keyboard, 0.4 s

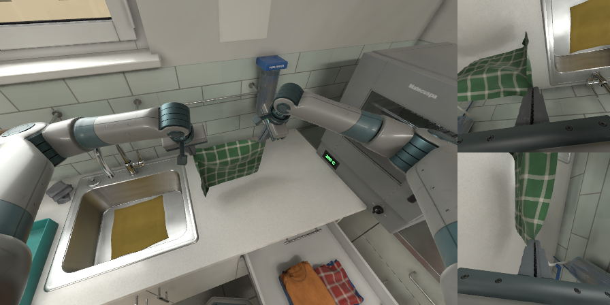R 141 490 566, -11 92 38, -26 -40 88, 2. L -140 478 481, -4 88 47, -97 9 -25, 2. Base. Head 3 45. Camera 1668, 0 71 70, 100 0 0

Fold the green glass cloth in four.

R> a2 f6 w6 i1 j1 x2 L> a2 f9 w5 i14 j5 x2
